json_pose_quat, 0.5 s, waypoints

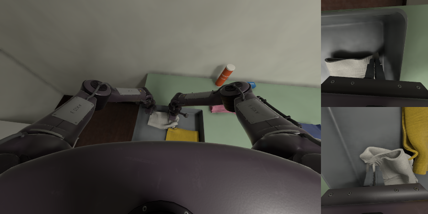R 454 -96 31, 9 -1 -100, -95 28 -9, 3. L 507 69 31, 9 -10 -99, 96 -27 11, 2. Base. Head 0 62. Camera 121 1 843, 47 0 -88, 0 -100 0
{"right": {"position": [0.454, -0.096, 0.031], "rotation": [0.034, -0.597, 0.800, -0.033], "gripper": 0.003}, "left": {"position": [0.507, 0.069, 0.031], "rotation": [0.065, 0.798, 0.599, 0.005], "gripper": 0.002}, "base": [0.000, 0.000, 0.000], "head": [0.001, 1.082]}

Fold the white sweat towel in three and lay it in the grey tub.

{"right": {"position": [0.449, -0.112, 0.029], "rotation": [0.030, -0.597, 0.801, -0.037], "gripper": 0.000}, "left": {"position": [0.507, 0.068, 0.030], "rotation": [0.064, 0.798, 0.599, 0.006], "gripper": 0.000}}
